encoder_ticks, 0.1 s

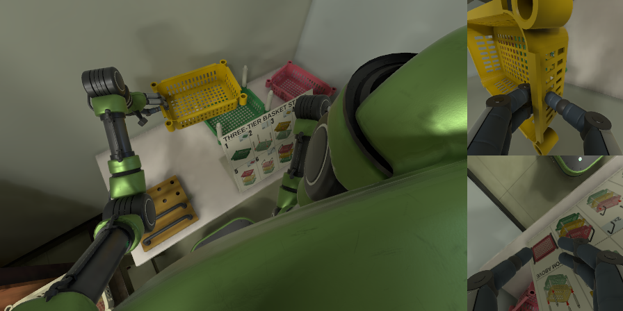R joints 44 -13 133 -43 -104 -115, 240 -481 210, 2 -6 -100, 57 82 -4, 33, tips 0 -25 145, 12 25 146, -12 25 146. L joints -19 30 91 1 -108 -75, 621 -63 292, 10 -71 -70, 20 71 -68, 0, tips 0 8 143, 12 -6 146, -12 -7 146. Torso joints 642. Base. Camera 85 -33 905, 35 -22 -91, -52 -85 0
2548,1904,3563,1562,862,737,33,0,-25,145,12,25,146,-12,25,146,1829,2385,3083,2058,823,1194,0,0,8,143,12,-6,146,-12,-7,146,642,0,0,2048

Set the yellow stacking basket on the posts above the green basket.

2549,1904,3563,1563,863,736,33,0,-25,145,12,25,146,-12,25,147,1747,2406,3046,2036,837,1302,0,0,-18,127,12,20,130,-12,20,131,642,0,0,2048
